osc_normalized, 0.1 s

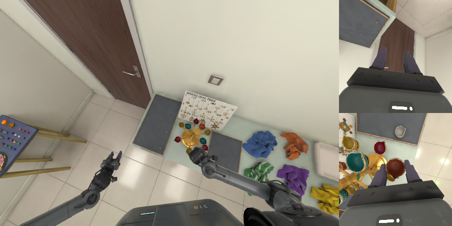R 204 -214 236, -2 -31 -95, -100 6 0, 49. L 273 361 216, 67 0 -74, 0 100 0, 47. Base. Head -6 69. Camera 216 -6 1055, 36 -4 -93, -10 -99 0

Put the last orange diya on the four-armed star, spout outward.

[0.038, 0.037, 0.018, -0.002, 0.013, 0.107, 0.17, 0.000, 0.000, 0.000, 0.000, 0.000, 0.000, -0.01, 0.000, 0.000, 0.000, 0.000, 0.000]
